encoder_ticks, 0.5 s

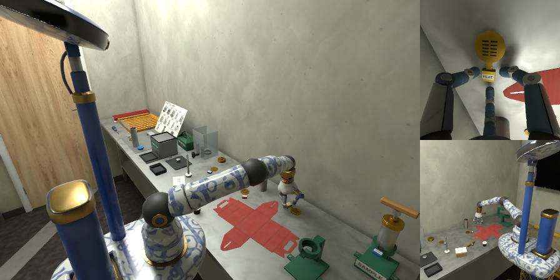R joints 25 72 48 59 -55 58 -118, 716 -49 19, 18 -2 -98, -74 66 -15, 42, tips 0 -29 147, 24 14 146, -26 15 147. Torso joints 577. Base. Camera -139 -575 789, 53 75 -40, 81 -59 -2
2333,2867,2594,2714,1422,2707,702,42,0,-29,147,24,14,146,-26,15,147,577,0,0,2048

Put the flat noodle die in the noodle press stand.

2235,2967,2601,2432,1472,2899,592,43,0,-29,146,26,14,147,-25,15,147,577,0,0,2048
